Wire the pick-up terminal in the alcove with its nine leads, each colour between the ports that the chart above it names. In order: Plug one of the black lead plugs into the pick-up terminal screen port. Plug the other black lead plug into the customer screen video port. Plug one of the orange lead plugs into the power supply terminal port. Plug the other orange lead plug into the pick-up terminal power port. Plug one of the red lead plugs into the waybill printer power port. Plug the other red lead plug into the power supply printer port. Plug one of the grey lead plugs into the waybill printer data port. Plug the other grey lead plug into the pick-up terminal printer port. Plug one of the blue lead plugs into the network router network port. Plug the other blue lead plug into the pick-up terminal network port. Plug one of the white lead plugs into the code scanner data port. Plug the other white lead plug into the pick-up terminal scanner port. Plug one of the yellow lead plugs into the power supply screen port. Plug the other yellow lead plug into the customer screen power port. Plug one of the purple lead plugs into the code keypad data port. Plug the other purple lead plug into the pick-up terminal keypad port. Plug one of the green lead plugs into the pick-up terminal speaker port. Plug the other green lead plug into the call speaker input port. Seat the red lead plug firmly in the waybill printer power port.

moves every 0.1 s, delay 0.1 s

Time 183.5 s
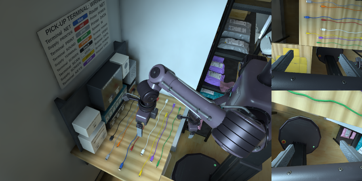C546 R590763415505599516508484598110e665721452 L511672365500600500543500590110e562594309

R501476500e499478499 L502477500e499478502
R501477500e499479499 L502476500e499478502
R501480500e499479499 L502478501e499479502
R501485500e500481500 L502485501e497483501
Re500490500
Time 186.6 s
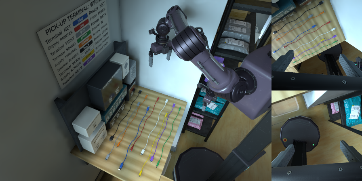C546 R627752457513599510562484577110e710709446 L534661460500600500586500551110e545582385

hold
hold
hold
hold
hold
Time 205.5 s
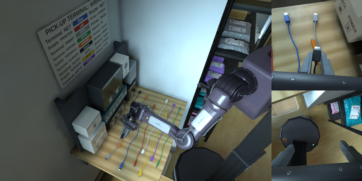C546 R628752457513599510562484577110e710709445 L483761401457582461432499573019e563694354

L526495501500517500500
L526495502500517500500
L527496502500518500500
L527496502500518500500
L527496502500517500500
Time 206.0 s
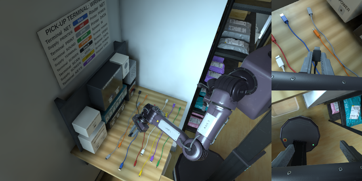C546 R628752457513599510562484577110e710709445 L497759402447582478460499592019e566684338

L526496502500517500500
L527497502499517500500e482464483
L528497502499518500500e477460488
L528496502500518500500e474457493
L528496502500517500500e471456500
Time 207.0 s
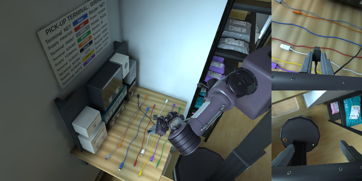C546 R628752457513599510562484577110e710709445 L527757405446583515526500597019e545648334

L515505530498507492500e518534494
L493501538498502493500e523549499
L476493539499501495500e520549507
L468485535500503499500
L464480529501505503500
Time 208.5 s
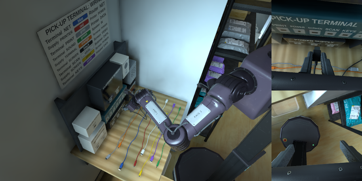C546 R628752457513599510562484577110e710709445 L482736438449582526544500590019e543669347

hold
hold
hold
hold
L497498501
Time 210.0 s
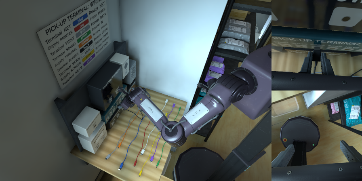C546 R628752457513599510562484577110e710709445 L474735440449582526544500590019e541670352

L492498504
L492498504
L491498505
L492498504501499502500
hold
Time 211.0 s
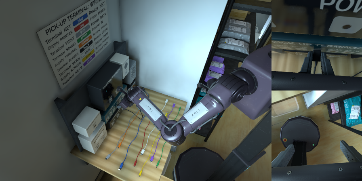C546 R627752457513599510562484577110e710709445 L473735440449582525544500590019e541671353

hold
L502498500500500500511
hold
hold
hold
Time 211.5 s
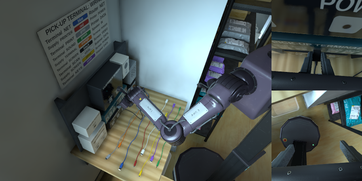C546 R628752457513599510562484577110e710709445 L473735440449582525544500590019e541671353

hold
hold
hold
hold
L502499498
L506497496
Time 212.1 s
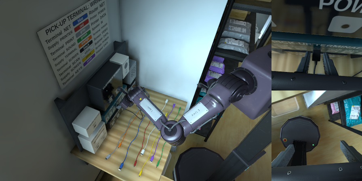C546 R628752457513599510562484577110e711709445 L473734440448582525544500590030e541671352

L512494496500501500500
L521491499500504499500
L528490504499509498500
L529492512497513496500
L527496519496516495500
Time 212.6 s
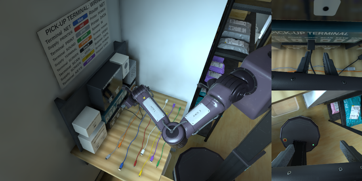C546 R628752457513599510562484577110e710709445 L484731442455584530555500584030e541668349

L525498522496517495500
L524501522496517495500
L522506522497518496500
L520511522497518498500
L517517521498518499500
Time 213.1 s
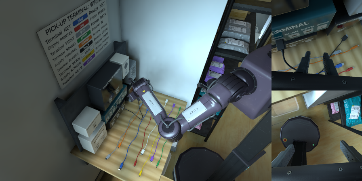C546 R628752457513599510562484577110e710709446 L496734455472589536579500561030e539672358

L514522523499518499500
L513526523499518499500
L513527524500518500500
L512530529502517501500
L511532534504515501500
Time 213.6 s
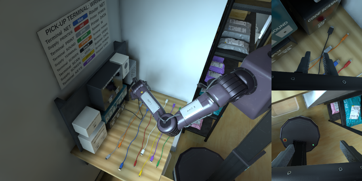C546 R628752457513599510562484577110e710709446 L503749469487590542595500530030e540680370

L509532538506511502500
L507532539508508502500
L505528534508506502500
L504522527507504502500
L503514518505502501500
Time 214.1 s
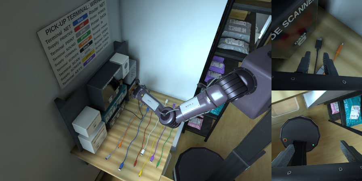C546 R628752457513599510562484577110e710709446 L506766488492583555599500514030e545687385

L502507510503501501500
L501502504
L502500501
hold
hold
L500505503
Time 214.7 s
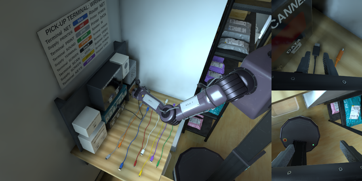C546 R628752457513599510562484577110e710709446 L506768491492582557599500513030e546688388

L499511507
L500511508
L501509508
L500507505
L500504503
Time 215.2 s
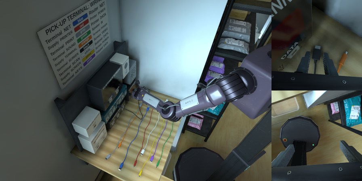C546 R628752457513599510562484577110e710709446 L505774496492582557599500513030e547689396

L501501501
hold
hold
L502499499500500500470
hold
hold
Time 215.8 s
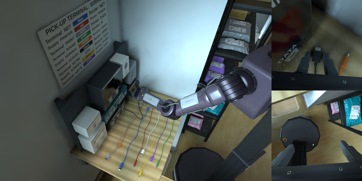C546 R628752457513599510562484577110e710709446 L505775496492582557599500513030e548689397

hold
hold
hold
L501498499
L501492495500499500500
L502485490501497500500
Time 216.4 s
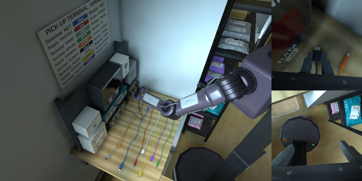C546 R628752457513599510562484577110e710709446 L505773495492582557599500514019e547689395

L503475483501493500500
L502467478501489500500
L500465476501485500500
L498467475500483500500
L493469473500483500500e496491471
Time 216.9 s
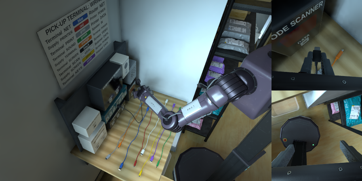C546 R628752457513599510562484577110e710709445 L505757484479581554593500536019e547688375

L489470470500483500500
L486470467500483500500
L485470465500483500500
L485470464499483500500
L485470464499483500500
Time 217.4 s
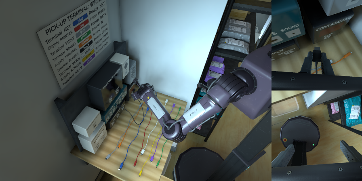C546 R628752457513599510562484577110e710709445 L497741465463581545577500564019e545681360

L485470464500482500500
L485470464500482499500
L485469463499483499500
L485469462499484500500
L486470461499487500500
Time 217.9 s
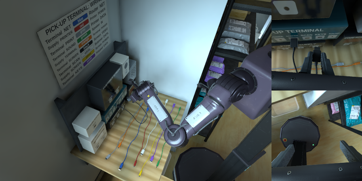C546 R628752457513599510562484577110e710709445 L488724445451581531552500585019e545676351

L487471460499490499500
L487471460
L486473461500498500500e505488482
L482478471e499483486
L479483483e493484496
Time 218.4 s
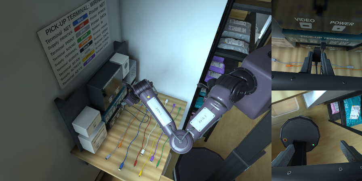C546 R628752457513599510562484577110e710709445 L480709426448582526544499590019e547670342

L483490493
L489495499
L495497501
hold
hold
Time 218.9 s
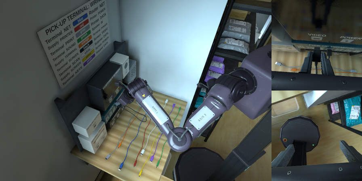C546 R628752457513599510562484577110e710708445 L473707424448582526544500590019e545667343

hold
hold
hold
hold
hold
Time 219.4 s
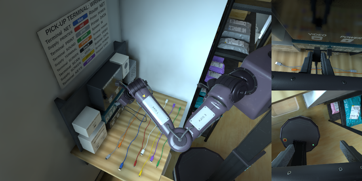C546 R628752457513599510562484577110e710708445 L474707424448582526544500590019e545667343

L497499500
L493498501
L492498503
L492498504
L494498503
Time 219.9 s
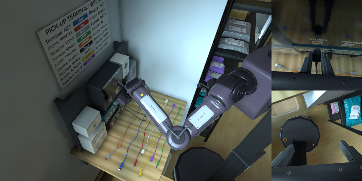C546 R628752457513599510562484577110e710708445 L470707425448582526544500590019e542665345

L497499501
L498498501
L499498501
L498499502
L496498502
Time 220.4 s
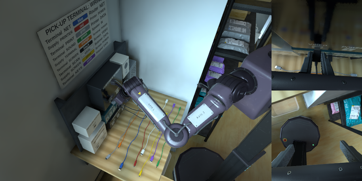C546 R628752457513599510562484577110e710708445 L468707426449582526544500590019e541663346

L494498503
L493498503
L492498504
L491498505
L492498504
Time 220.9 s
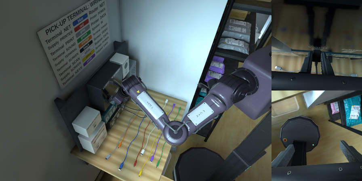C546 R628752457513599510562484577110e710709445 L466706427450583525544500590019e539661347

hold
L497498501
L500499500
L502499500
L503498499
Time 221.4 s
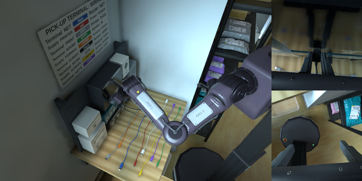C546 R627752457513599510562484577110e710709445 L466707427449582525544500590019e540662347

hold
hold
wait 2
L503498499500500500510
L503498499500500500508
hold
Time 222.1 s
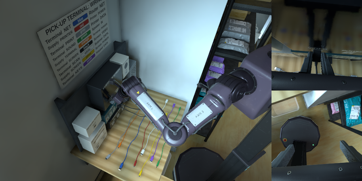C546 R628752457513599510562484577110e711708445 L466707427448582525544500590019e540663346

hold
hold
L506497497
L511493497500501500500
L516486503500504501500
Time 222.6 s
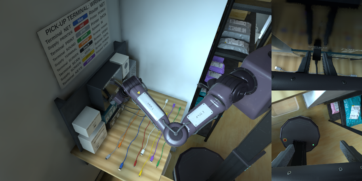C546 R628752457513599510562484577110e710708445 L468706426449582526544500590027e541664345

L520482512501508502500e499493496
L524495524501513502500e499494496
L527512532501517502500
L528525535501518501500
L529532534501518500500
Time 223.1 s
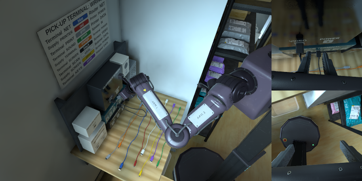C546 R628752457513599510562484577110e710709445 L480705438453580538563500578027e542664345

L531534533501519500500
L531534532501519501500e499505506
L531534532501518501500
L531534532501518501500
L530535533501518500500
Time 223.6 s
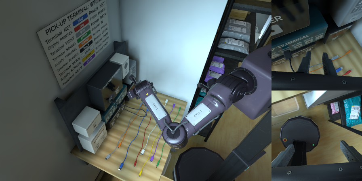C546 R628752457513599510562484577110e710709445 L496725456468579552586500552027e541669349

L528535534500518500500
L525536534500518500500
L525536534499518500500
L524536535499518500500
L523535535499518500500
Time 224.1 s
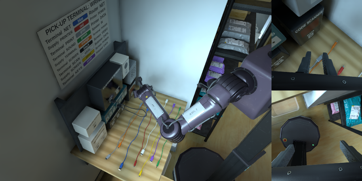C546 R628752457513599510562484577110e710709446 L510745475488580559598500520027e543681366

L523535534499518500500
L523534533499517500500
L520530528499515500500
L516524522499512500500
L511516515499508501500
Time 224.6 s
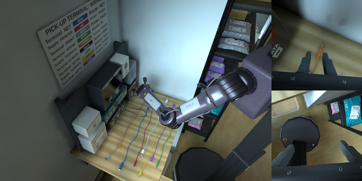C546 R628752457513599510562484577110e710709446 L520764493507581558599500488027e545688388

L508508508499505501500
L504502503
L502500500
hold
hold
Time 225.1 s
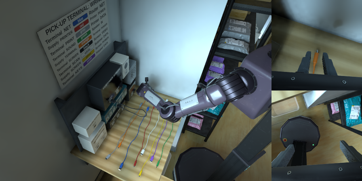C546 R628752457513599510562484577110e710709446 L523768496510582556598500482027e546688392

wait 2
L501505500500500500496
L501511500500501500500
L501511500
L501509500
L501507499
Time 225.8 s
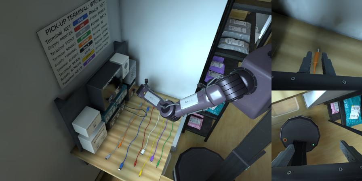C546 R628752457513599510562484577110e710709446 L522772497511582556598500481023e547688395

L501505499
hold
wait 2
L501499499500500500477
hold
hold
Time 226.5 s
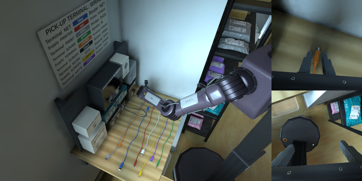C546 R628752457513599510562484577110e710709446 L522775497511582556598500481023e547688396

hold
hold
hold
L502498499
L503492496500499500500
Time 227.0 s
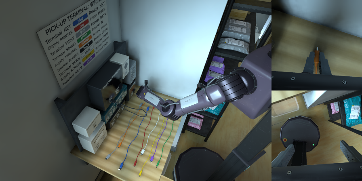C546 R628752457513599510562484577110e710709446 L523775497511582556598500481011e547689396

L504484491500497500500
L508477480501493500500
L512473469501489500500
L515478459500486500500
L517486454500485500500
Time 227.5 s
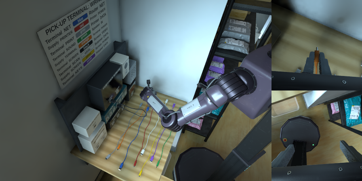C546 R628752457513599510562484577110e710709446 L527764483502582557600500497011e547688373

L518493452500484500500
L518497451500483500500
L518498451501482500500
L518498450501482500500
L518499449500483500500
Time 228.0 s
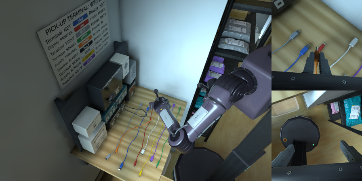C546 R628752457513599510562484577110e710709445 L536761456483582555596500529011e552679345

L516500450500483500500
L511499454500482501500e509478473
L503499461500481501500e508483480
L489500474500481501500
L476500486500482501500
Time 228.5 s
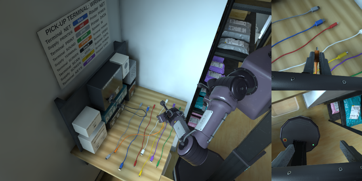C546 R628752457513599510562484577110e710709445 L539761434466581547580500559011e557669332

L464500497500482500500
L457501503500482500500
L454502504500482500500
L452502502500482500500
L451501499500485500500
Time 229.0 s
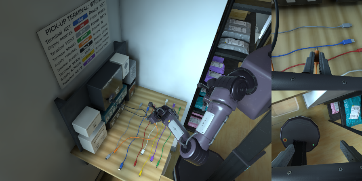C546 R628752457513599510562484577110e710709445 L515762435452581532555500583011e561680337

L450501497500488500500e496514518
L449502499500492500500
L451502503500496500500
L458502506
L467501508
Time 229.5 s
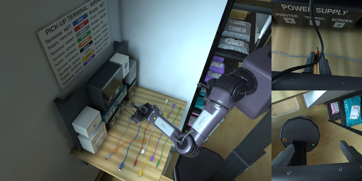C546 R628752457513599510562484577110e710709445 L487764435448582526544500590011e557686349

L479499507
L488498504
hold
L500498500500500500500
hold
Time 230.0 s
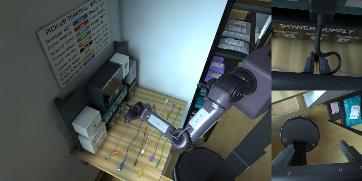C546 R628752457513599510562484577110e710709445 L480764438448582526544500590011e555687353

hold
L497499501499500499500
L493499502499500498500
L492498503
L493498502500500499500
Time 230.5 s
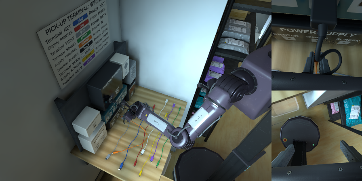C546 R628752457513599510562484577110e710709445 L477765439450583525544500590011e553688356

L495497502
L496497501
hold
hold
hold
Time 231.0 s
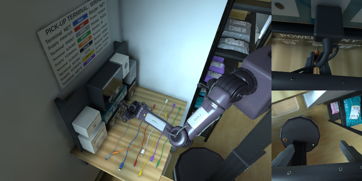C546 R628752457513599510562484577110e710709445 L476764439450583525544499590011e553688357

L500497501
L500497502
L500497502
L499497501
L498497501
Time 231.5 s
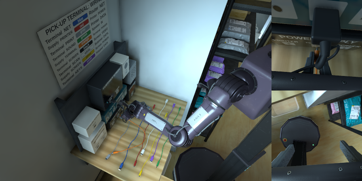C546 R628752457513599510562484577110e710709445 L475764440450583525544499590011e553688358

L498497502
L497497503
L495496503
L494496504
L493496505
